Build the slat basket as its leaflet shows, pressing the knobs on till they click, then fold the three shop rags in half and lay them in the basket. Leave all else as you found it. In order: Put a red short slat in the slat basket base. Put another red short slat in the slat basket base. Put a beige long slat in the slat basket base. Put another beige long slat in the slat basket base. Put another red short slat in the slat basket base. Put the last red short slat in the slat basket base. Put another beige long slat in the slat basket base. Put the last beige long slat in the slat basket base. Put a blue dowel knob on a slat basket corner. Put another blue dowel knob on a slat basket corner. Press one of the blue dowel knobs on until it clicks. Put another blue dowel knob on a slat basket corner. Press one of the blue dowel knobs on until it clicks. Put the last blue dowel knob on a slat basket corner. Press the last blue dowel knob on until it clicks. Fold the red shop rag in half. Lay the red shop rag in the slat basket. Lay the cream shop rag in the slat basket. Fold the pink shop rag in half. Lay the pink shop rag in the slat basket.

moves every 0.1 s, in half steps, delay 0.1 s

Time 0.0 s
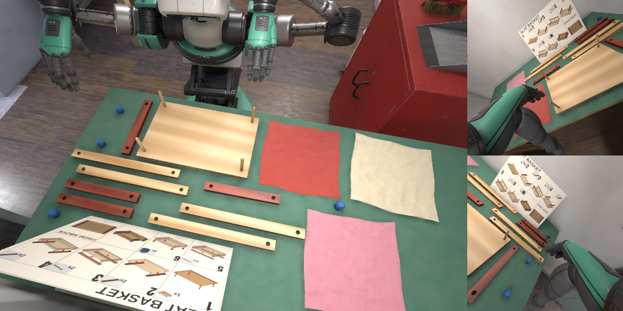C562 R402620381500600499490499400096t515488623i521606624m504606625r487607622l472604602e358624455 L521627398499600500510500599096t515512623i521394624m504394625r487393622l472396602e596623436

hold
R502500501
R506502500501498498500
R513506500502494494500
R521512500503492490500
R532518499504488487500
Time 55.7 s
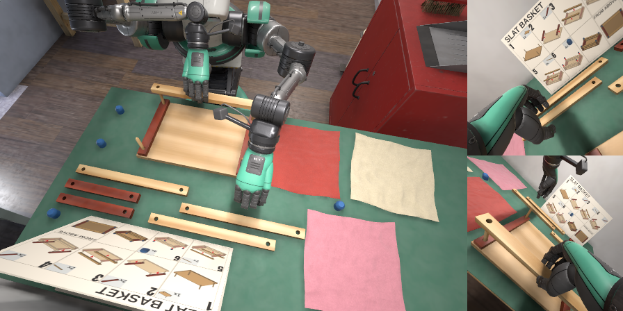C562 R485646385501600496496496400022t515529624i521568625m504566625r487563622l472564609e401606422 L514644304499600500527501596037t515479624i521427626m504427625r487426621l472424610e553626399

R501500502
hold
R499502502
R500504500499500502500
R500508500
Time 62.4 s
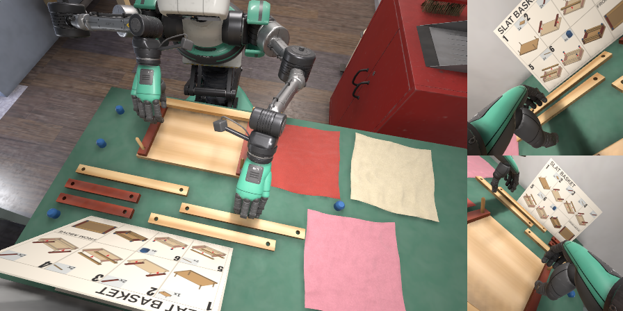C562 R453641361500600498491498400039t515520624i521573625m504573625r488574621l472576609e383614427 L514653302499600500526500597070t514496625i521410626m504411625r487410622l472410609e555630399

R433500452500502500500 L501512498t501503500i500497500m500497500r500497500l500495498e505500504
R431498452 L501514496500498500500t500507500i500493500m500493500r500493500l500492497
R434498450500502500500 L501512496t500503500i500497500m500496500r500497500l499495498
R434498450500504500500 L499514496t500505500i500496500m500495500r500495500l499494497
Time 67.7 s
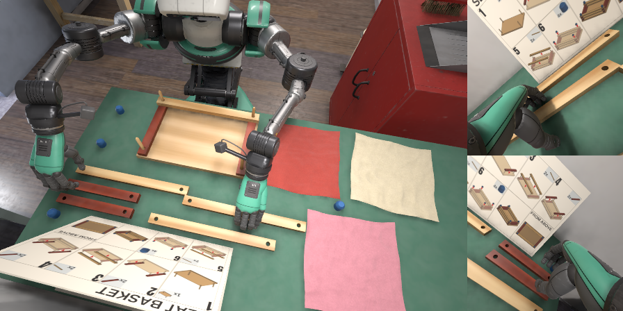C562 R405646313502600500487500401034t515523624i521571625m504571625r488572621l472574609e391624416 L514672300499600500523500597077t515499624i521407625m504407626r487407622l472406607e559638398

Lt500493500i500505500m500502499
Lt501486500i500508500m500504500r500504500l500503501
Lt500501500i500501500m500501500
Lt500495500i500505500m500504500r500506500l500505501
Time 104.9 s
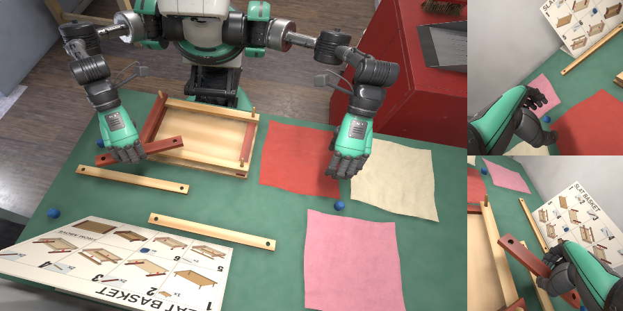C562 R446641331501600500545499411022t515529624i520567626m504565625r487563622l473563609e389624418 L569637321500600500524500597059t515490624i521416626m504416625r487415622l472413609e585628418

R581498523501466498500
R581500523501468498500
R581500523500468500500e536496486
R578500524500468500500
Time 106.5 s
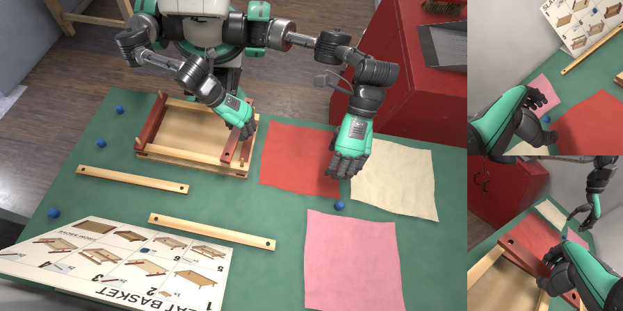C562 R512642351501600500599499484022t515529624i520567626m504565625r487563622l473563609e433623409 L569636321500600500524500597059t515490624i521416626m504416625r487415622l472413609e585628418

R534510512500486500500e545500510
R520510504498492499500
R508508500
R501508502
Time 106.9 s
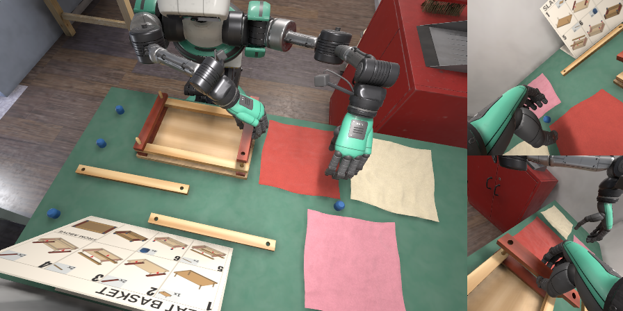C562 R519644353501600499600499493022t515529624i521567626m504565625r487563622l473563609e443622412 L569636321500600500524500597059t515490624i521416626m504416625r487415622l472413609e585628418

R499506502
hold
hold
hold
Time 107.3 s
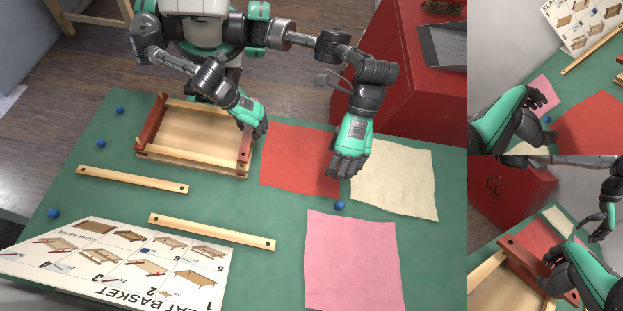C562 R519646353501600499600499493022t515529624i521567626m504565625r487563622l473563609e442623411 L569637321500600500524500597059t515490624i521416626m504416625r487415622l472413609e585628418

R500500500502500501500
R500504500
R502508501502502499500
R500510500
R499512502502502499500
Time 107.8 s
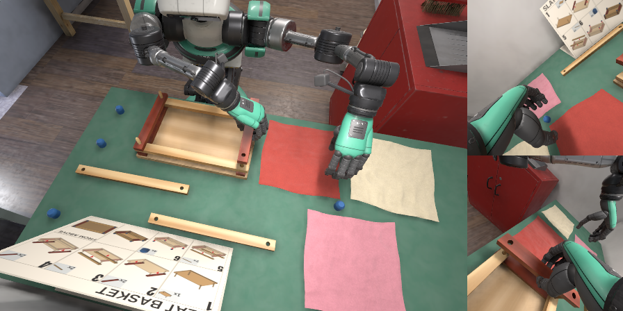C562 R519646353501600500600499492022t515529624i521567626m504565625r487563622l473563609e442624411 L569637321500600500524500597059t515490624i521416626m504416625r487415622l472413609e585628418

R499514502
R500514500
R500514500
R499514502
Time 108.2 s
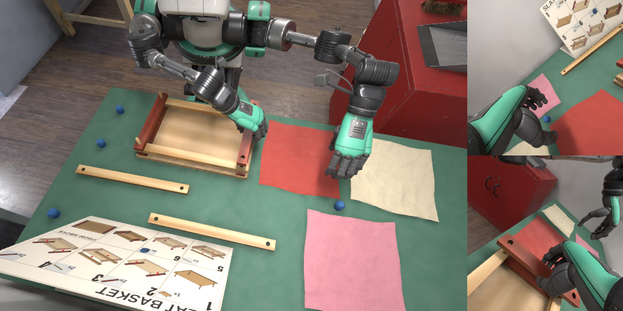C562 R519649353501600502600499491022t515529624i521567626m504565625r487563622l473563609e440625410 L569636321500600500524500597059t515490624i521416626m504416625r487415622l472413609e585628418

R499514502
R500512500
R500508500
hold
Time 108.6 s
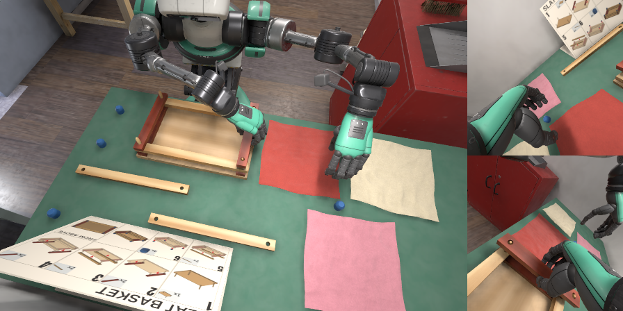C562 R519652353501600502600499491022t515529624i521567626m504565625r487563622l473563609e439627409 L569636321500600500524500597059t515490624i521416626m504416625r487415622l472413609e585628418

hold
hold
R499500502
R499504502
R500510500
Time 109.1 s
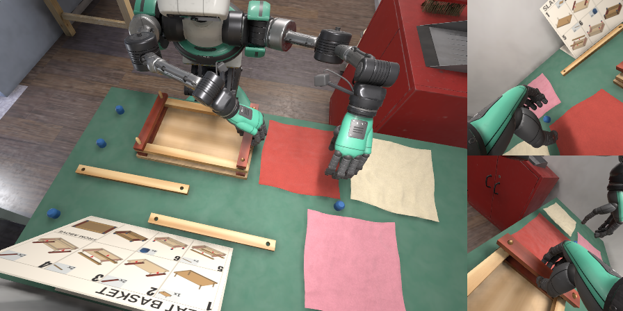C562 R519653353501600502600499491022t515529624i521567626m504565625r487563622l473563609e438627409 L569636321500600500524500597059t515490624i521416626m504416625r487415622l472413609e585628418

R500514500
R499516502
R499518502
R500518500
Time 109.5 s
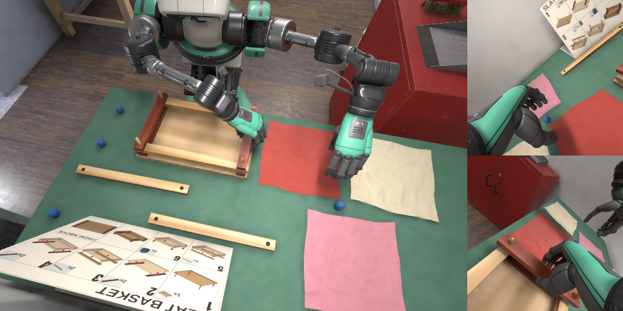C562 R519656353501600502600499491022t515529624i521567626m504565625r487563622l473563609e437628408 L569637321500600500524500597059t515490624i521416626m504416625r487415622l472413609e585628418

R500516500
R499510502
R499506502
hold
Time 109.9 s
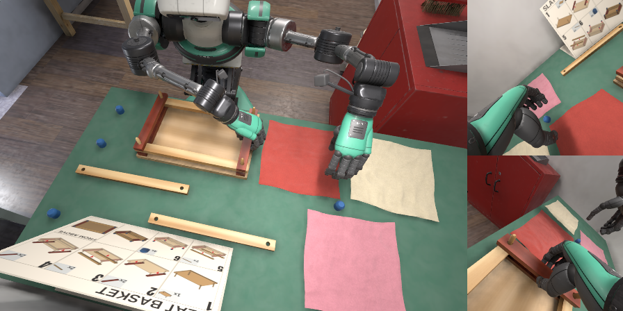C562 R519659353502600501600499491022t515529624i521567626m504565625r487563622l473563609e435630407 L569636321500600500524500597059t515490624i521416626m504416625r487415622l472413609e585628418

hold
Rt499520494i500488497m500495499r501496498
Rt500507498i500496499m500498499r500499499
Rt500499500i500501500m500501500r500501500l500501500
Rt500499500i500501500m500501500l500502500
Rt500499500i500502500m500502500r500502500l500503500
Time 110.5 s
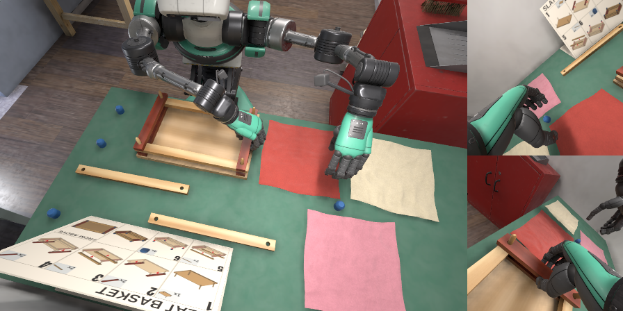C562 R519659353502600501600499491025t515527624i521568626m504566625r487564621l473563609e435630407 L569637321500600500524500597059t515490624i521416626m504416625r487415622l472413609e585628418

Rt500498500i500502500m500503500r500503500l500503500
Rt500494500i500505500m500506500r500507500l500507500
Rt500493500i500505500r500509500l500511500
Rt500495500i500503500m500504500
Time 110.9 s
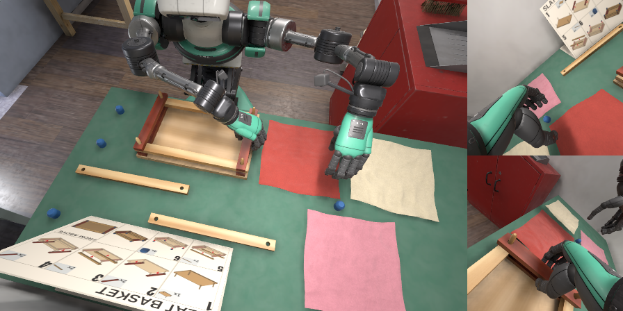C562 R519660353501600502600499491034t515523624i521572626m504571625r487569621l472569610e435630407 L569636321500600500524500597059t515490624i521416626m504416625r487415622l472413609e585628418

Rt500498500
hold
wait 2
R500494500
R500486500
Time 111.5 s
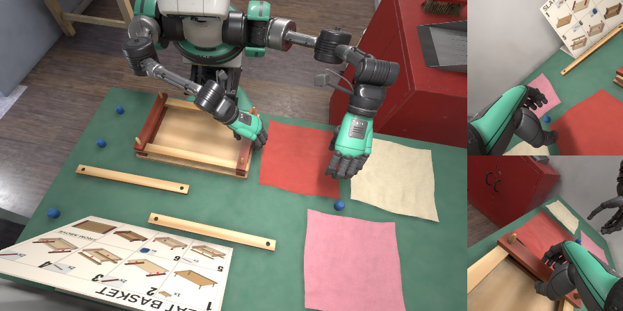C562 R519660353501600502600499491039t515519624i521574626m504574625r487575621l472577609e435630407 L569636321500600500524500597059t515490624i521416626m504416625r487415622l472413609e585628418

R500474500
R499464502
R499454502
R498450499e525468514
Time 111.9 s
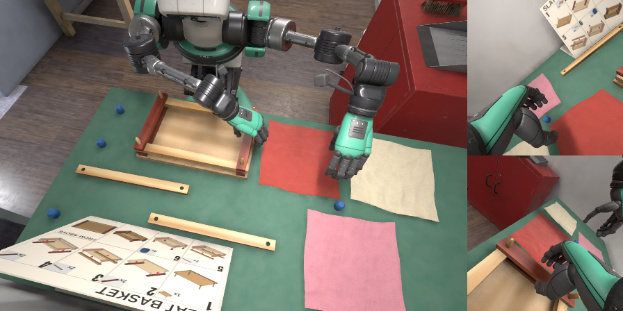C562 R519654353502600502600499491039t515519624i521574626m504574625r487575621l472577609e437628408 L569636321500600500524500597059t515490624i521416626m504416625r487415622l472413609e585628418

R494450498500504500500e517472514
R485454495499510502500e503476509
R469468491500516500500
R456476487500522500500
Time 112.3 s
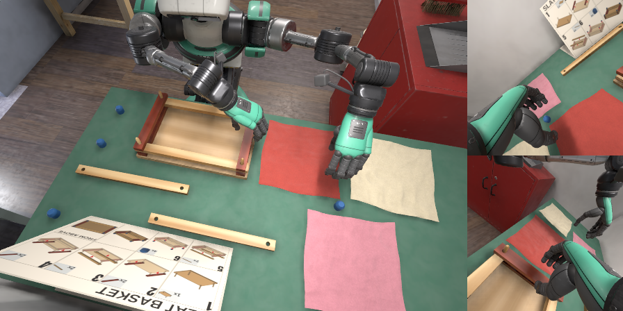C562 R517645352501600502599499487039t515519624i521574626m504574625r487575621l472577609e440623411 L569636321500600500524500597059t515490624i521416626m504416625r487415622l472413609e585628418

R443488482500528500500
R437496481500532500500m500501500
R434498478500536500500
R431500479500536500500e433482507
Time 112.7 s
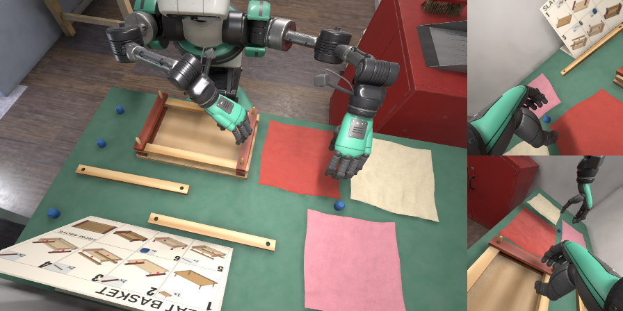C562 R505642348502600501594499467040t515519624i521574626m504574625r487575621l472577609e427621410 L569637321500600500524500597059t515490624i521416626m504416625r487415622l472413609e585628418

R431498479500536500500
R429500478500536500500i500501499
R431498479499536502500
R431500479499536502500i500501500
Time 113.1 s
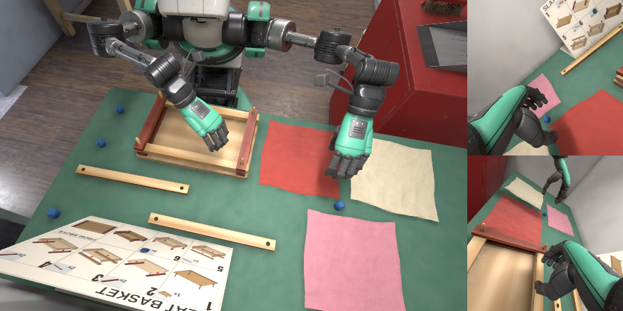C562 R491642343502600501582499443040t515519624i521574625m504575625r487575621l472577609e414618412 L569636321500600499524501597059t515490624i521416626m504416625r487415622l472413609e585628418

R431498479500536500500
R432500477500536500500t500499500r500501500l500501500e463484518
R432500477499536502500
R431498479499536502500
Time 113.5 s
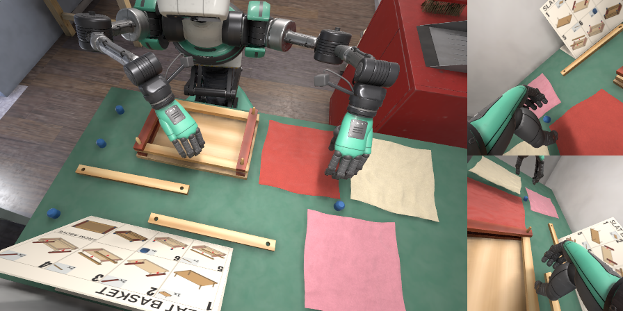C562 R477642338502600501565499424041t515519624i521575625m504575625r487575621l472577609e404615415 L569636321500600500524500597059t515490624i521416626m504416625r487415622l472413609e585628418

R431500479500536500500
R431498479500536500500m500501500
R431498479499536502500e480488517
R431498479499536502500e485486516
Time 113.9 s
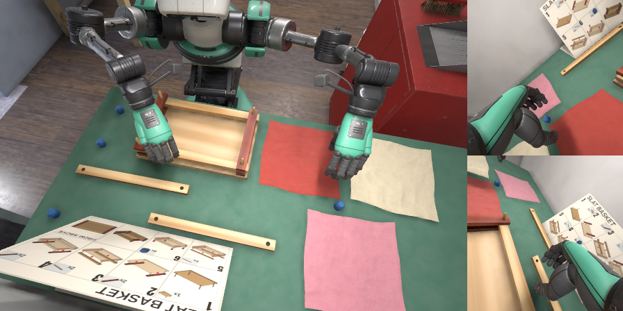C562 R462642333502600500543499410041t515519624i521575625m504575625r487576621l472577609e398613418 L569637321500600500524500597059t515490624i521416626m504416625r487415622l472413609e585628418

R431498479499536502500e488488513
R431500479500536500500e488492511
R431500479499536502500
R433502479499536502500
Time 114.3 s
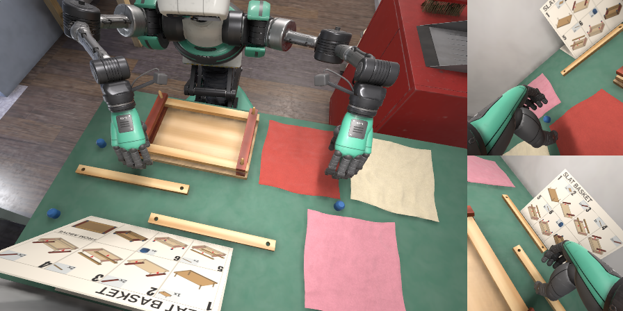C562 R448643329502600500518500402042t515519624i521575625m504575625r487576621l472577609e395611421 L569636321500600500524500597059t515490624i521416626m504416625r487415622l472413609e585628418

R441506480499530502500
R448514484500524500500
R456526487500518500500
R466536489500512500500
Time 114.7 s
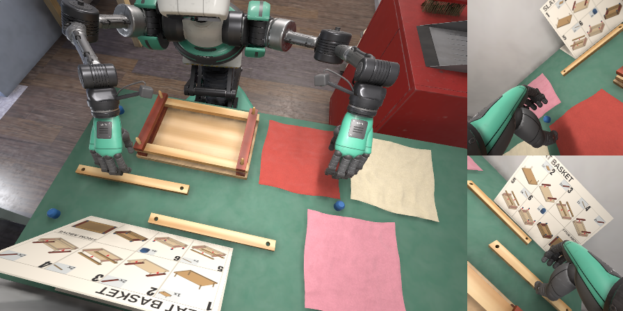C562 R436645324502600500497500400042t515519624i521575625m504575625r487576621l472577609e394612422 L569636321500600499524501597059t515490624i521416626m504416625r487415622l472413609e585628418

R475546492e487510500
R481548494
R487546496
R490544497
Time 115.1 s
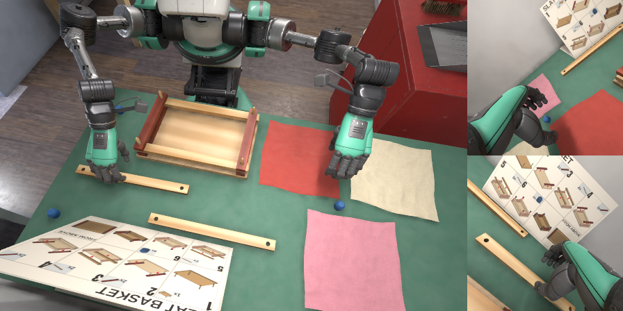C562 R431654322502600500494500400042t515519624i521575625m504575625r487576621l472577609e391614422 L569636321500600500524501597059t515490624i521416626m504416625r487415622l472413609e585628418

R494542500
R498538501
R499530502
R502524501
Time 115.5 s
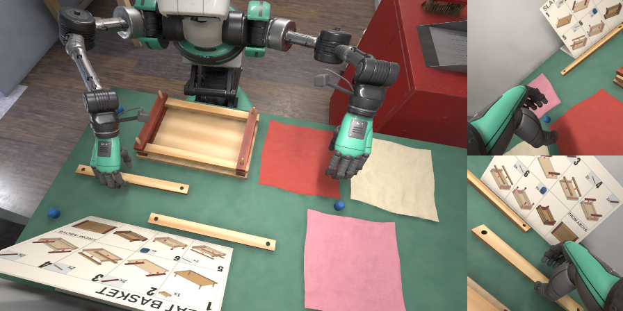C562 R430663322502600500494500400042t515519624i521575625m504575625r487576621l472577609e388617421 L569636321500600500524500597059t515490624i521416626m504416625r487415622l472413609e585628418

R500516500
R500510500
R499504502
hold
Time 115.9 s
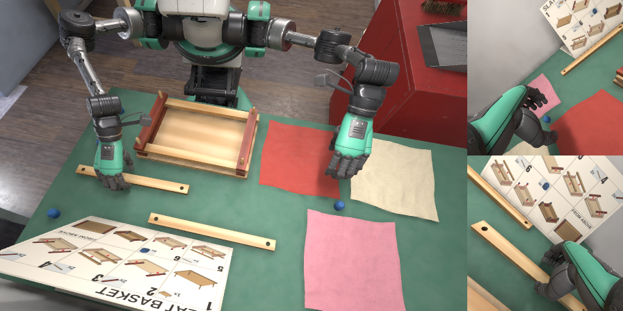C562 R430666322502600500494500400042t515519624i521575625m504575625r487576621l472577609e388619421 L569636321500600500524500597059t515490624i521416626m504416625r487415622l472413609e585628418

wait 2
R500502500
R500506500
R500514500e501496502
R500518500
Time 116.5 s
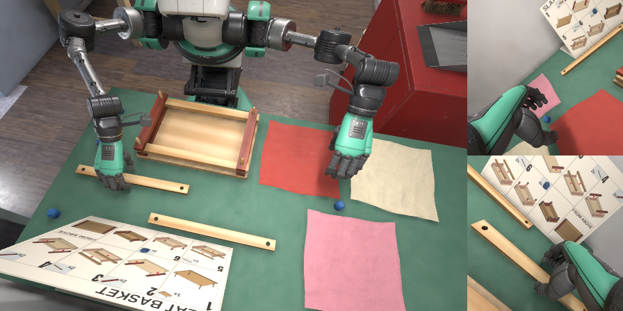C562 R430667322502600500494500400042t515519624i521575625m504575625r487576621l472577609e387619421 L569636321500600500524500597059t515490624i521416626m504416625r487415622l472413609e585628418

R501520502
R499520502
R499516502
R500510500
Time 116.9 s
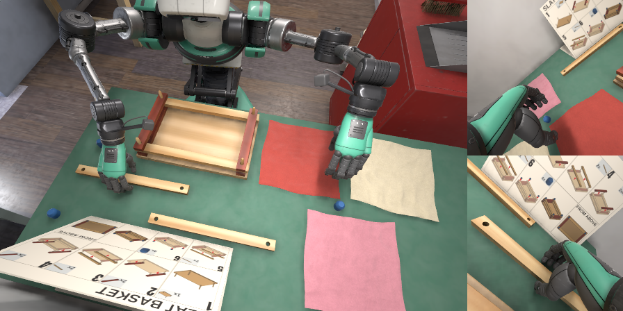C562 R430671322502600500494500400042t515519624i521575625m504575625r487576621l472577609e387619421 L569636321500600500524500597059t515490624i521416626m504416625r487415622l472413609e585628418

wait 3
Ri500501500
Rt500503500i500497500m500498500r500498500l500498500
Rt500505500i500495500m500496500r500495500l500496500
Rm500496500
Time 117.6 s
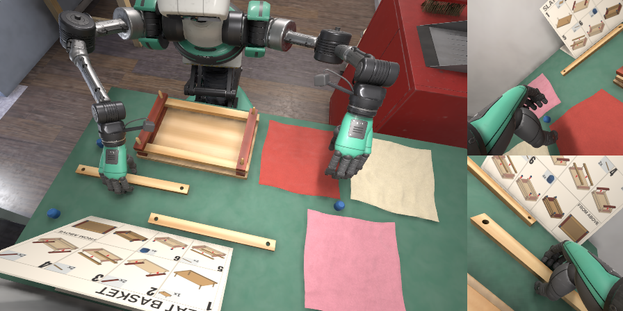C562 R430672322502600500494500400041t515519624i521574625m504575625r487575621l472577609e387620421 L569636321500600500524500597059t515490624i521416626m504416625r487415622l472413609e585628418

Rt500504500i500494500m500496500r500495500l500496500
Rt500504500i500494500m500496500r500496500l500496500
Ri500494500m500496500r500495500l500495500
Rt500504500i500493499m500496500r500496500l500495500
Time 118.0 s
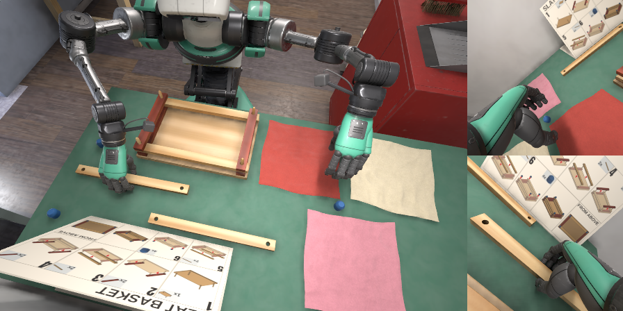C562 R430672322502600500494500400030t515524624i521570626m504570625r487569621l472572609e387620421 L569636321500600500524500597059t515490624i521416626m504416625r487415622l472413609e585628418

Rt500498500i500493499m500496500r500496500l500495500
Rt500498500i500498499m500496500r500496500l500494500
Rm500496501r500496500l500494500
Rm500496500r500495500l500494500
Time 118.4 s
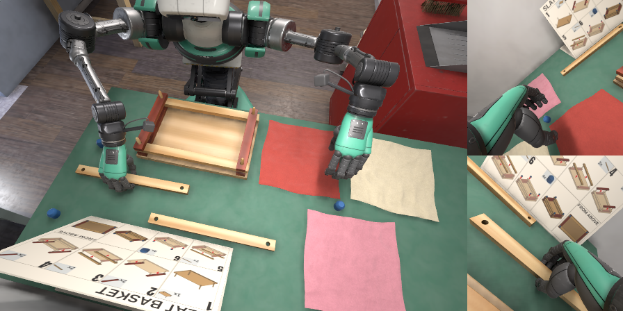C562 R430672322502600500494500400027t515524624i521566626m504565625r487564621l472565610e387620421 L569636321500600500524500597059t515490624i521416626m504416625r487415622l472413609e585628418

Rt500502500m501500500r500497500
Rt501512498i499495499m500498499l500501500
Rt502523494i499490498m500496498r501498499
Rt503530490i499486496m500492497r501496499
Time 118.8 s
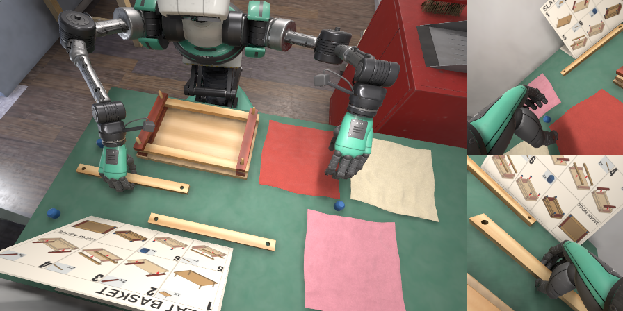C562 R430672322502600500494500400026t515524625i521565625m504563625r487561622l472560610e387620421 L569636321500600500524500597059t515490624i521416626m504416625r487415622l472413609e585628418

Rr501495498
Rt502528490i500484495m501490496l501498500
hold
Rm501491497
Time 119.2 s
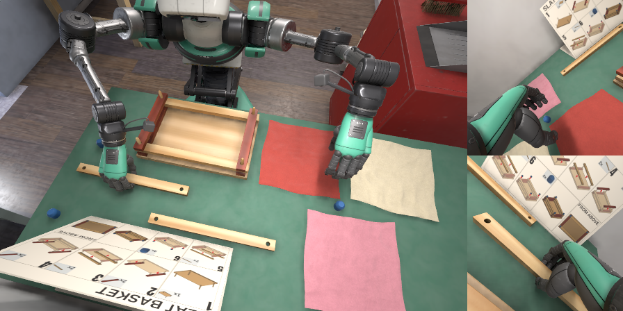C562 R430672322502600500494500400022t516527624i521565625m504563625r488560621l472561610e387620421 L569636321500600500524500597059t515490624i521416626m504416625r487415622l472413609e585628418

Rt501528490r500496499
R500498500
R500494500
R500486500
R501478502
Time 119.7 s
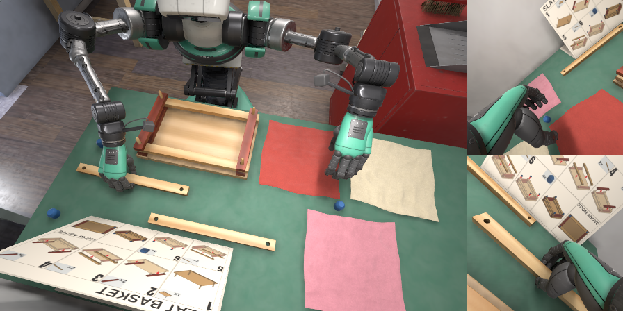C562 R430672322502600500494500400022t516526624i521565625m505563625r487561622l473560610e387620420 L569637321500600500524500597059t515490624i521416626m504416625r487415622l472413609e585628418

R501470502
R501462502
R504454501
R503446503
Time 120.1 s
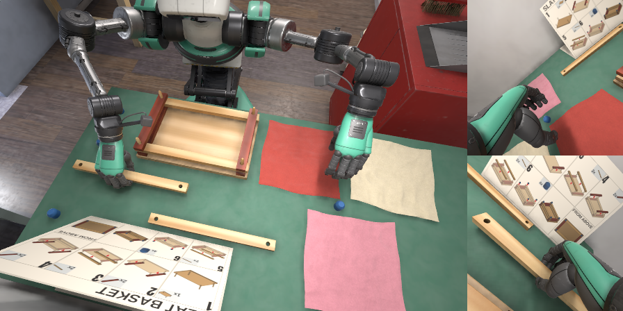C562 R430665322502600500494500400022t516526624i521565625m505563625r487561622l473560610e388619421 L569636321500600500524500597059t515490624i521416626m504416625r487415622l472413609e585628418

R507438504
R508434507e515474505
R510434509t500528490r501495498e517472505
R511434512e514474509
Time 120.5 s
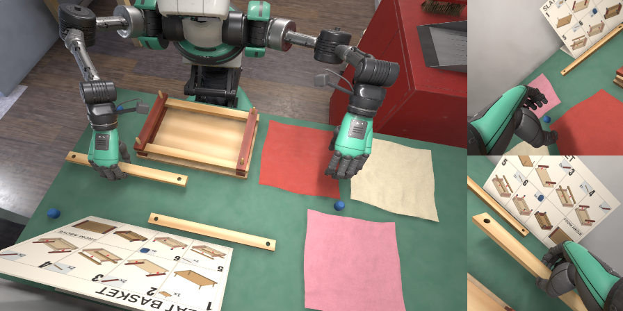C562 R432653323502600500494500400022t516526624i521565625m505563625r487560622l473560610e390615422 L569636321500600500524500597059t515490624i521416626m504416625r487415622l472413609e585628418

R519446520
R527456527
R534472538
R542482546
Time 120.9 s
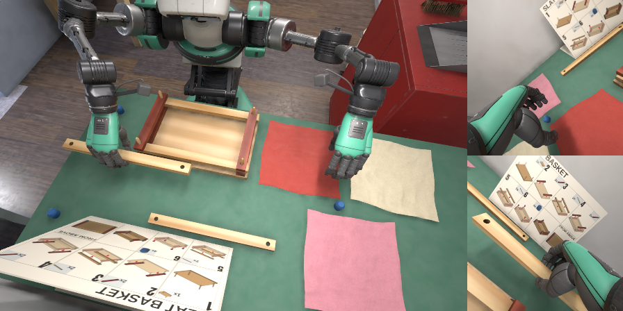C562 R436643328502600500494500400022t516526624i521565625m505563625r488560622l473560610e392610424 L569636321500600500524500597059t515490624i521416626m504416625r487415622l472413609e585628418

R548492555e488496511
R551496558e486506504
R551500560e489508501
R553498560e494506498
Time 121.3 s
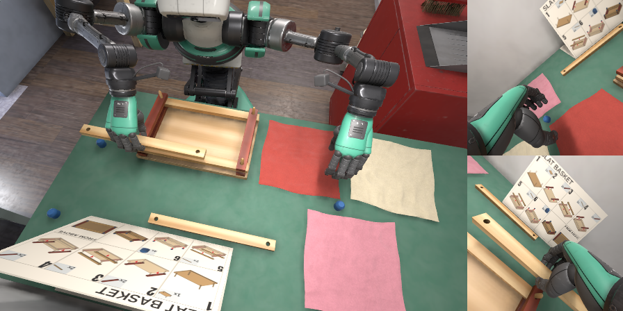C562 R446641339501600499494500400022t516526624i521565625m505563625r488560621l473560610e390609426 L569636321500600500524500597059t515490624i521416626m504416625r487415622l472413609e585628418

R555502561e497506497
R555500561
R553500560
R553500560t499528490m500491496r500496499e509502492
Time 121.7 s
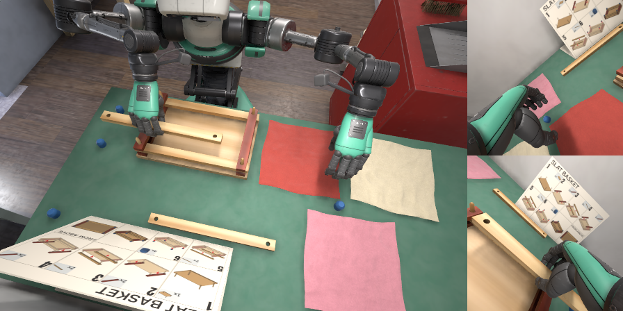C562 R457642352502600500494500400022t516526624i521565625m505563625r488560621l473560610e389609426 L569636321500600500524500597059t515490624i521416626m504416625r487415622l472413609e585628418

R553500558e514504488
R553500558e516494495
R555498561e520490496
R555498561e523500486
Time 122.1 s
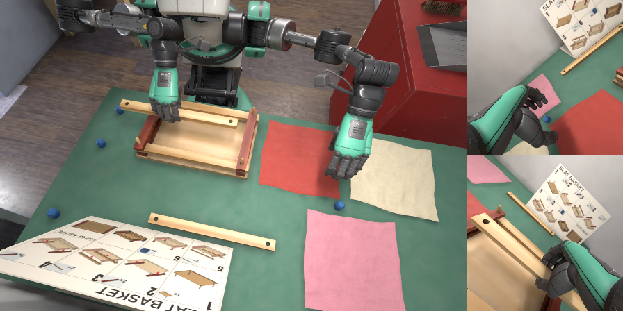C562 R468642364502600500494500400022t515526624i521564625m504563625r488561622l473560610e391609425 L569637321500600500524500597059t515490624i521416626m504416625r487415622l472413609e585628418

R555500561
R551500558
R548500555
R542504548
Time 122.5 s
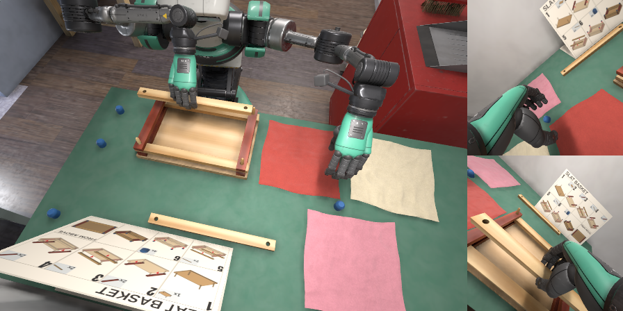C562 R479642377502600500494500400022t515526624i521564625m504563625r488561622l473560610e396607423 L569636321500600500524500597059t515490624i521416626m504416625r487415622l472413609e585628418

R533508537
R523510526
R514510515
R506510508
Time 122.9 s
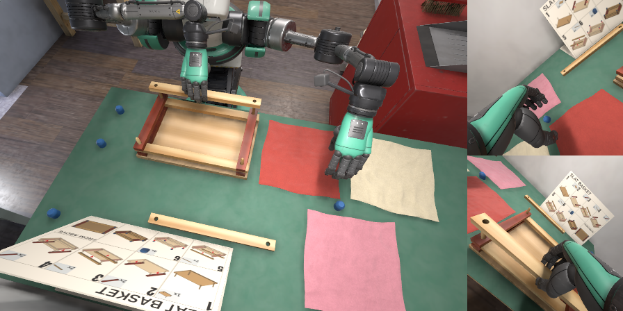C562 R485644384502600500494500400022t515526624i521564625m504563625r488561622l473560610e401606422 L569636321500600500524500597059t515490624i521416626m504416625r487415622l472413609e585628418

R501508502r500494498
R499506502
hold
hold
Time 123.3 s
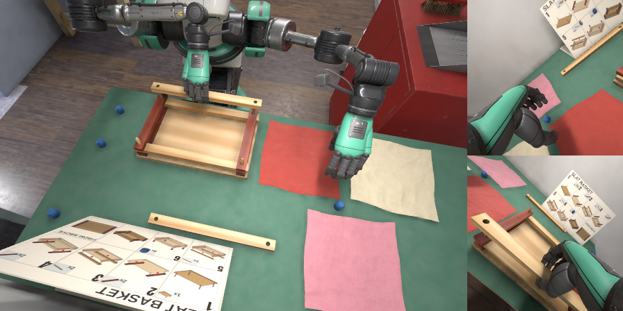C562 R486646385502600500494501400022t515526624i521564625m504563625r487560622l473560610e401606422 L569636321500600500524500597059t515490624i521416626m504416625r487415622l472413609e585628418

hold
R498500499500502500500
R498504499
R498506499
R500508500
R500510500499502502500
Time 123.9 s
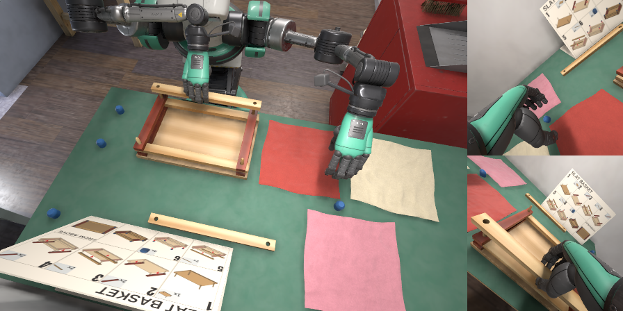C562 R485647384502600501493501400022t515526624i521564625m504563625r487560622l473560610e401606422 L569636321500600500524500597059t515490624i521416626m504416625r487415622l472413609e585628418

R499514502
R499514502e499498502
R499514502
R500514500
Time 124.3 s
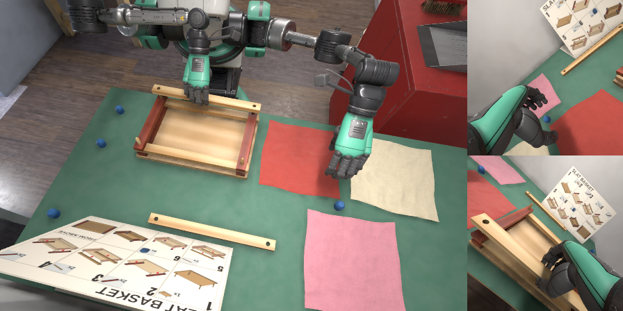C562 R485650384501600500492500400022t515526624i521564625m504563625r487560622l473560610e401607421 L569637321500600500524500597059t515490624i521416626m504416625r487415622l472413609e585628418

R500514500
R500510500
R499506502
R499504502
